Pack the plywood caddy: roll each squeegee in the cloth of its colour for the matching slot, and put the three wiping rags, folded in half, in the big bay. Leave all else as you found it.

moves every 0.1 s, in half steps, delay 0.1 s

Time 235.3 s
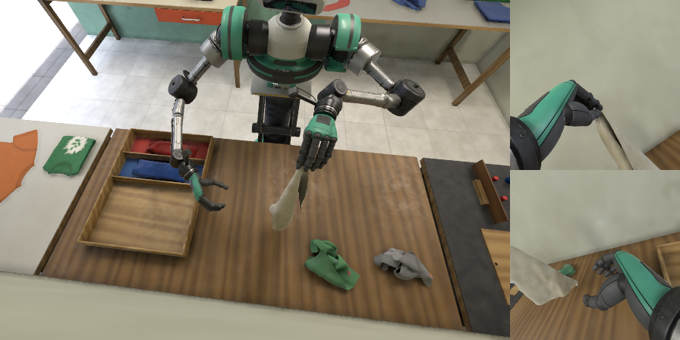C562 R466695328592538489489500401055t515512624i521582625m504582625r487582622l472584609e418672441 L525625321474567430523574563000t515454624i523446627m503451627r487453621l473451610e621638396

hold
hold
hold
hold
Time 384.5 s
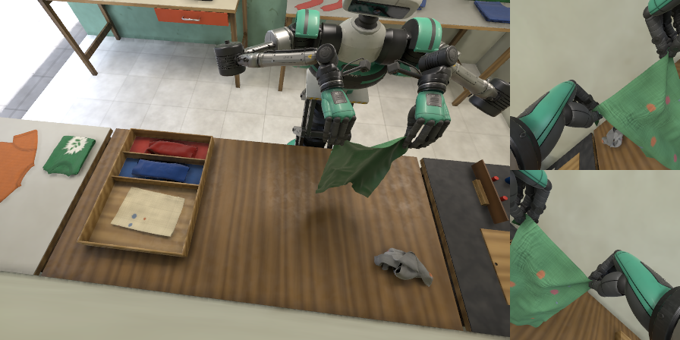C562 R554628344507590458515457411000t515544624i521552626m502547624r488547622l473549609e474622423 L600628340496591458526542587000t517460625i521451625m505454625r488453622l473452610e687630388

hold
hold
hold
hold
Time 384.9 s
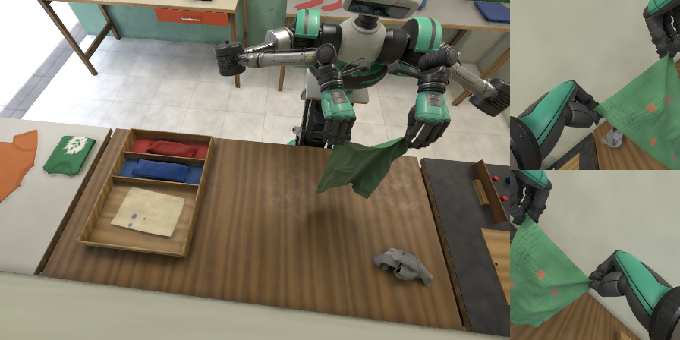C562 R554628344507590458515457411000t515544624i521552626m502547624r488547622l473549609e474622423 L600628340496591458526542587000t517460625i521451625m505454625r488453622l473452610e687630388

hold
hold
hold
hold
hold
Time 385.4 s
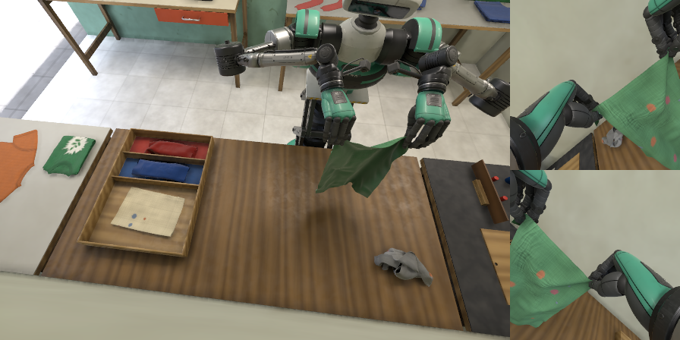C562 R554628344507590458515457411000t515544624i521552626m502547624r488547622l473549609e474622423 L600628340496591458526542587000t517460625i521451625m505454625r488453622l473452610e687630388

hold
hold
B500499500
B500496500
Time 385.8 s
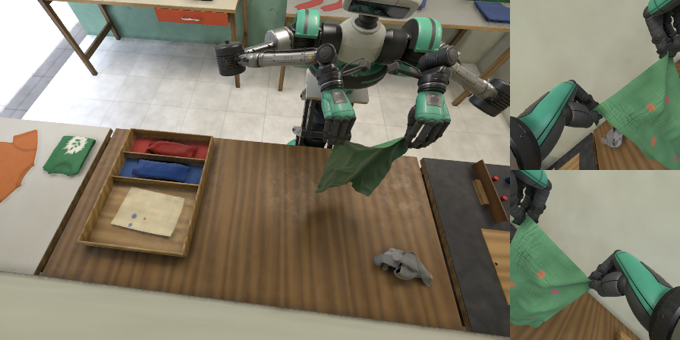C562 R554628344507590458515457411000t515544624i521552626m502547624r488547622l473549609e474622423 L600628340496591458526542587000t517460625i521451625m505454625r488453622l473452610e687630388

B500491500
R497500500 B500486500
B500482500
B500477500
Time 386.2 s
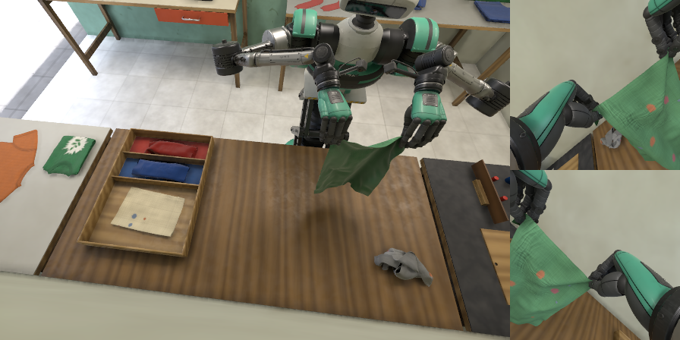C562 R549628344507591458515457411000t515544624i521552626m502547624r488547622l473549609e469622423 L596628340495591458526542587000t517460625i521451625m505454625r488453622l473452610e682630388

B500473500
B500469500
B500465500
B500461501
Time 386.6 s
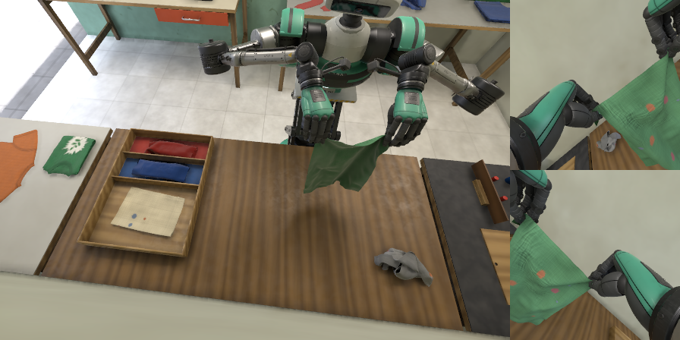C562 R537628345507591458515457411000t515544624i521552626m502547624r488547622l473549609e457622425 L584628342495591458526542587000t517460625i521451625m505454625r488453622l473452610e670630390

B500457501
B500454500
B500450500
B500447500
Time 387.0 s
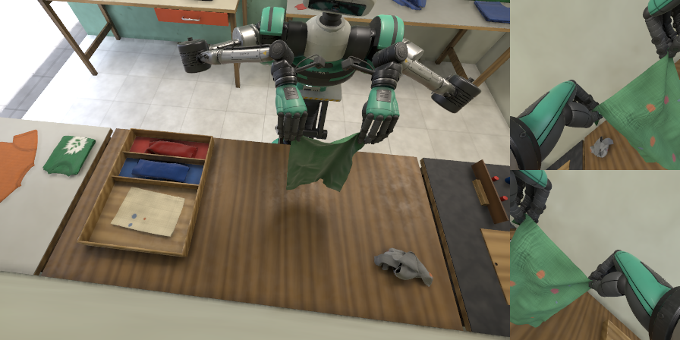C562 R519628348507591458515457411000t515544624i521552626m502547624r488547622l473549609e438622427 L565628344496591458526542587000t517460625i521451625m505454625r488453622l473452610e651630392

B500444501
B500442500
B500440501
B499439500
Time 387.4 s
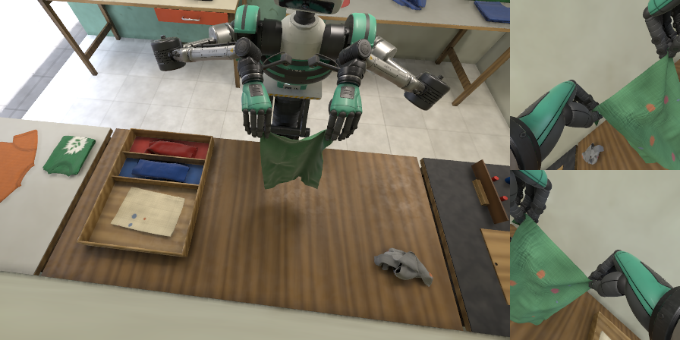C562 R495628350507590458515457411000t515544624i521552626m502547624r488547622l473549609e415622429 L541628347496591458526542587000t517460625i521451625m505454625r488453622l473452610e628630395

B499437501
B500435500
B500434501
B500434500
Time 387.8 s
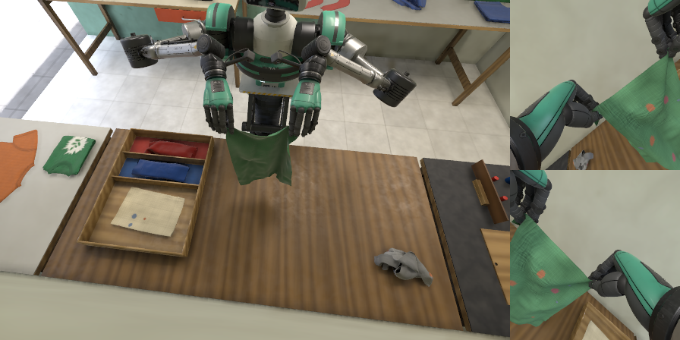C562 R469628354507590458515457411000t515544624i521552626m502547624r488547622l473549609e389622432 L516627350496590458526542587000t517460625i521451625m505454625r488453622l473452610e602630398

B500434500
B500433500
B500434501
B500434501
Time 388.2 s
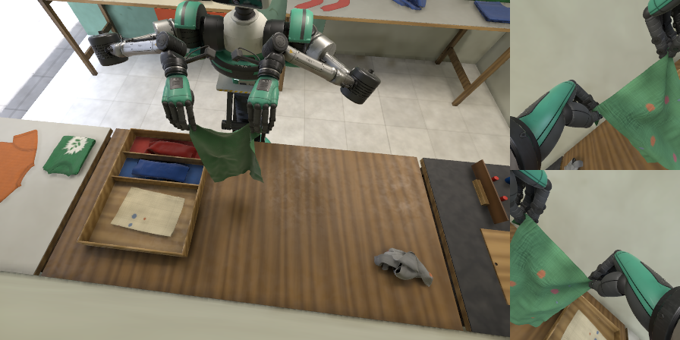C562 R442628356508590458515457411000t515544624i521552626m502547624r488547622l473549609e361622435 L488628353496591458526542587000t517460625i521451625m505454625r488453622l473452610e575630401

B500436500
B500437500
B500439500
B500440501
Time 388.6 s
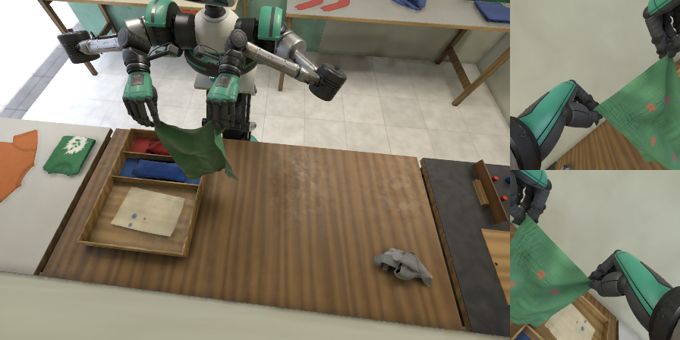C562 R416628359508590458515457411000t515544624i521552626m502547624r488547622l473549609e336622438 L462628356496591458526542587000t517460625i521451625m505454625r488453622l473452610e549630404

B500442501
B500445500
B500448500
B500451500
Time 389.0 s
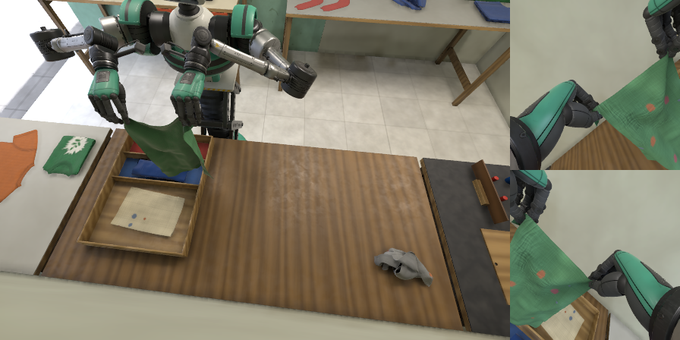C562 R393628362508590458515457411000t515544624i521552626m502547624r488547622l473549609e313622440 L440628358496591458526542587000t517460625i521451625m505454625r488453622l473452610e526630407

B500454501
B500458500
B500462500
B500465500
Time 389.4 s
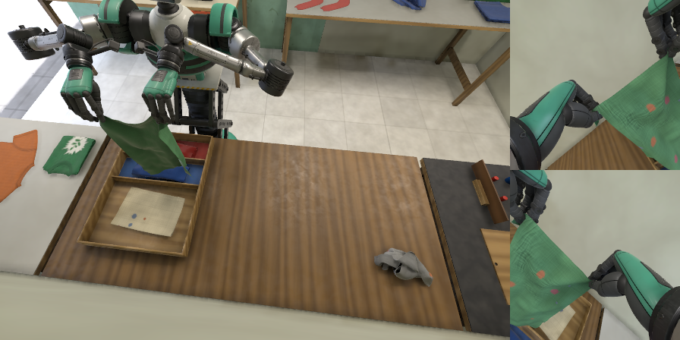C562 R376628364508590458515457411000t515544624i521552626m502547624r488547622l473549609e295622442 L422628360496591458525542587000t517460625i521451625m505454625r488453622l473452610e509630409

B499469500
B499474500
B500478500
B500482501
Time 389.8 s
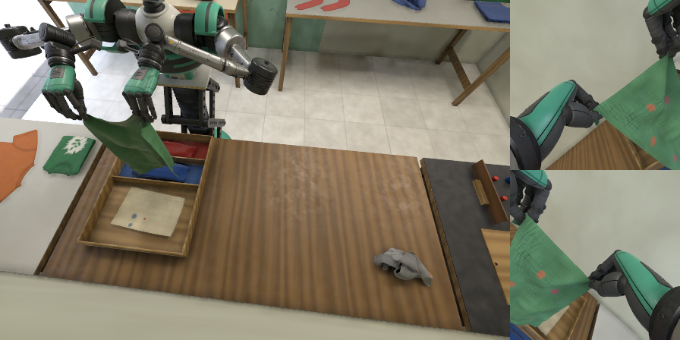C562 R364628365508590458515457411000t515544624i521552626m502547624r488547622l473549609e284622443 L411627362496591458525542587000t517460625i521451625m505454625r488453622l473452610e498630410

B500487500
B500492500
hold
hold
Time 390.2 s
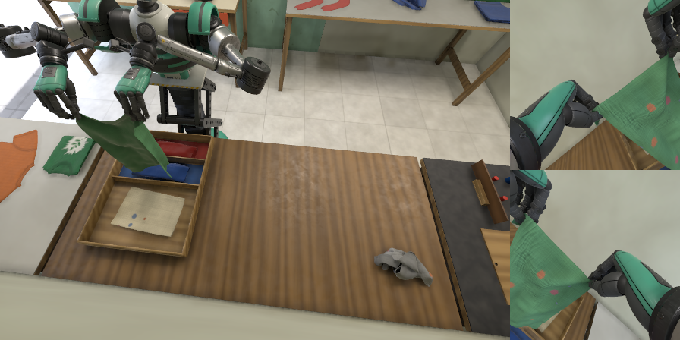C562 R361628365508590458516457411000t515544624i521552626m502547624r488547622l473549609e280622444 L407628362496591458525542587000t517460625i521451625m505454625r488453622l473452610e494630411

hold
hold
hold
hold
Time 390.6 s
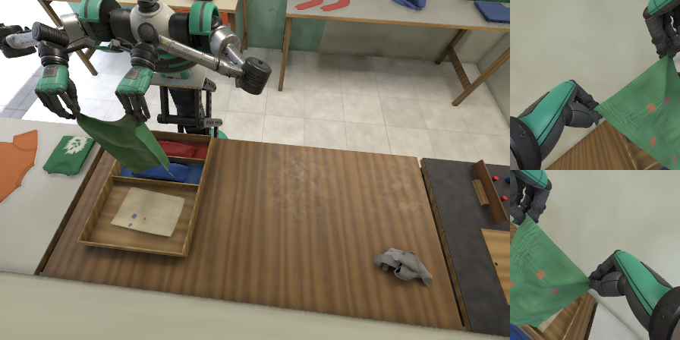C562 R361628365508590458516457411000t515544624i521552626m502547624r488547622l473549609e280622444 L408628362496591458525542587000t517460625i521451625m505454625r488453622l473452610e494630411

hold
hold
hold
hold
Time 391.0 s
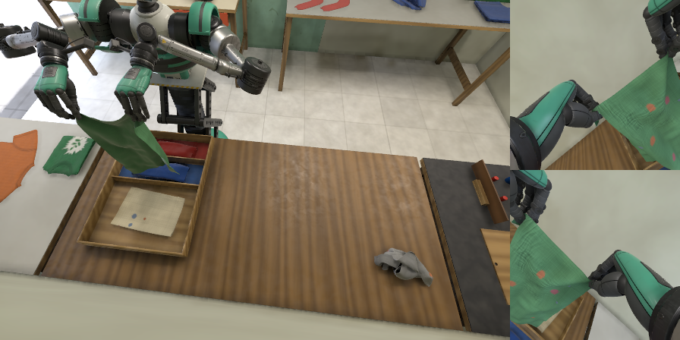C562 R361628365508590458516457411000t515544624i521552626m502547624r488547622l473549609e280622444 L408628362496591458525542587000t517460625i521451625m505454625r488453622l473452610e494630411

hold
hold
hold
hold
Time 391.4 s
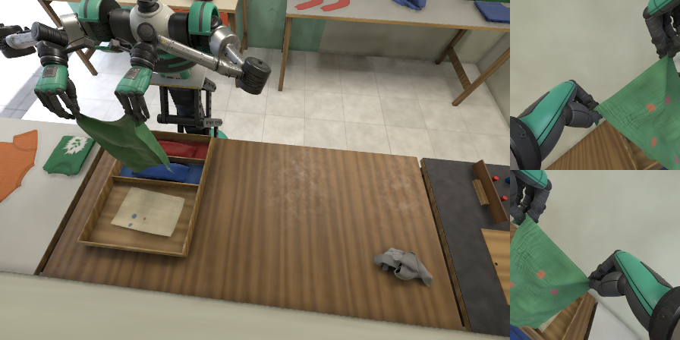C562 R361628365508590458516457411000t515544624i521552626m502547624r488547622l473549609e280622444 L408628362496591458525542587000t517460625i521451625m505454625r488453622l473452610e494630411

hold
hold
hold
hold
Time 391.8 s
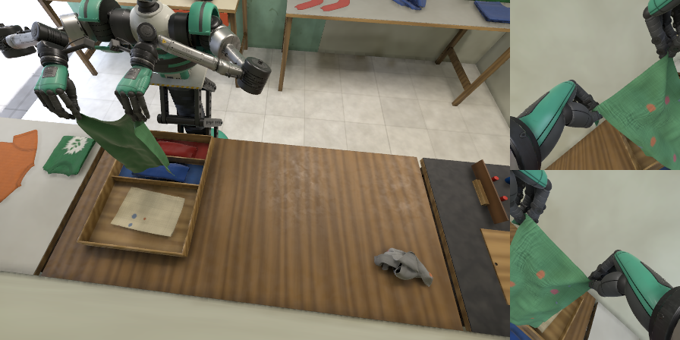C562 R361628365508590458516457411000t515544624i521552626m502547624r488547622l473549609e280622444 L408628362496591458525542587000t517460625i521451625m505454625r488453622l473452610e494630411

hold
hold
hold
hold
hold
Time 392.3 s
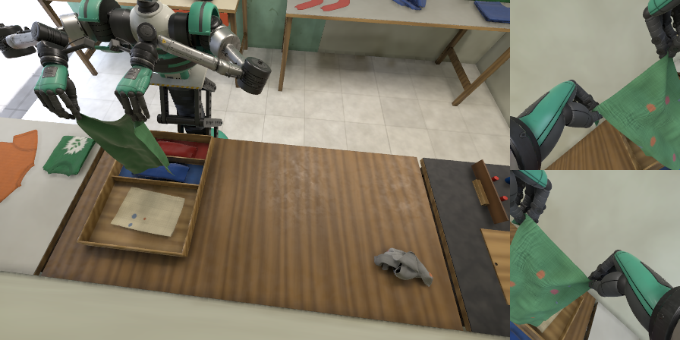C562 R361628365508590458516457411000t515544624i521552626m502547624r488547622l473549609e280622444 L408628362496591458525542587000t517460625i521451625m505454625r488453622l473452610e494630411

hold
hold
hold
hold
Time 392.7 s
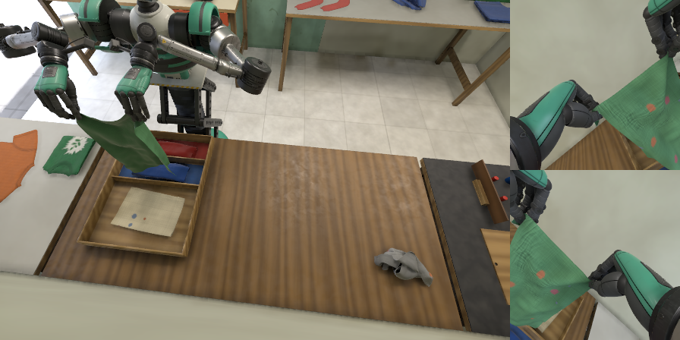C562 R361628365508590458516457411000t515544624i521552626m502547624r488547622l473549609e280622444 L408628362496591458525542587000t517460625i521451625m505454625r488453622l473452610e494630411

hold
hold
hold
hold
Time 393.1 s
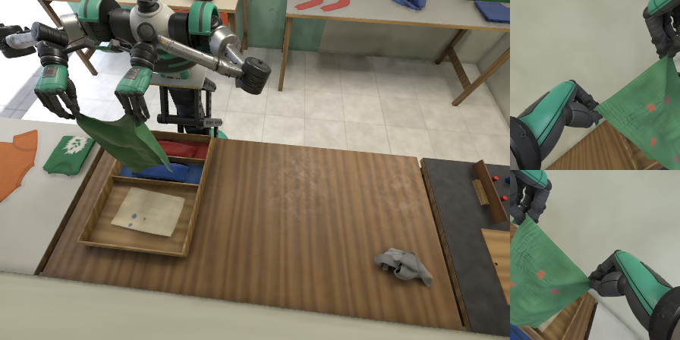C562 R361628365508590458516457411000t515544624i521552626m502547624r488547622l473549609e280622444 L408628362496591458525542587000t517460625i521451625m505454625r488453622l473452610e494630411

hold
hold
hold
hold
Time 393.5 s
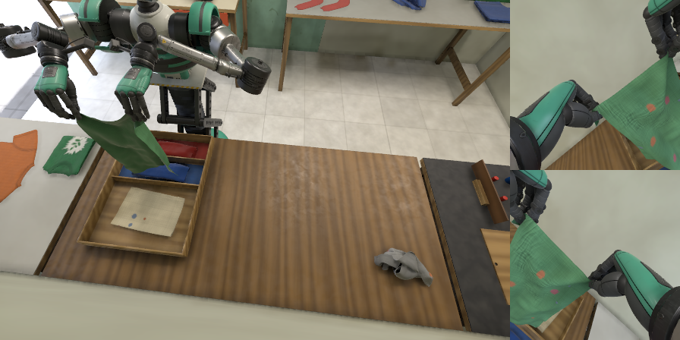C562 R361628365508590458516457411000t515544624i521552626m502547624r488547622l473549609e280622444 L408628362496591458525542587000t517460625i521451625m505454625r488453622l473452610e494630411

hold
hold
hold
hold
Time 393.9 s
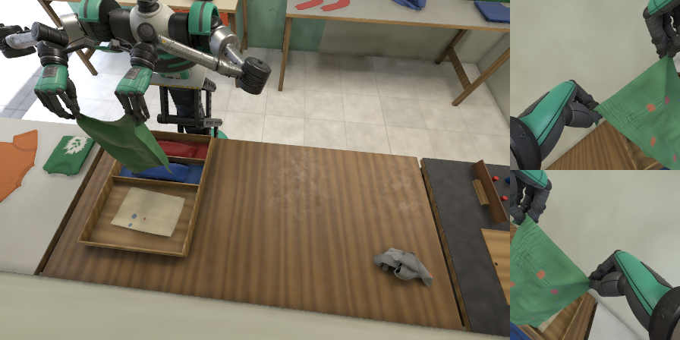C562 R361628365508590458516457411000t515544624i521552626m502547624r488547622l473549609e280622444 L408628362496591458525542587000t517460625i521451625m505454625r488453622l473452610e494630411

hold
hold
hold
R500500503 L500500503
R500506508 L500506508
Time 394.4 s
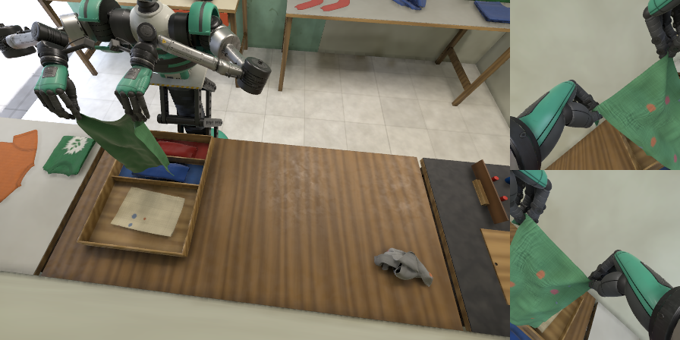C562 R361628365508590458516457411000t515544624i521552626m502547624r488547622l473549609e280622444 L408628362496591458525542587000t517460625i521451625m505454625r488453622l473452610e494630411

R502514516 L502514516500502500500
R503522523501500501500 L505524521501502501500
R505530527 L505530524501504501500
R505540524503498500500 L502540521503504503500
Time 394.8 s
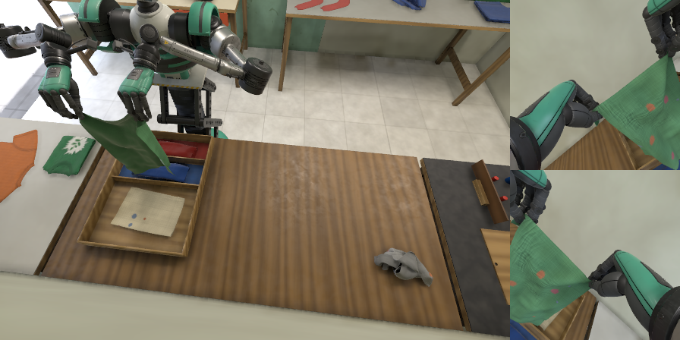C562 R362631369507591458516458411000t515544624i521552626m502547624r488547622l473549609e279624446 L408631365495591458526542587000t517460625i521451625m505454625r488453622l473452610e496632413

R502546516503498500500 L502546513503506503500
R500550497504500501500 L500550497504506501500
R497552480 L498550479504506499500
R495546465503500500500 L497546463
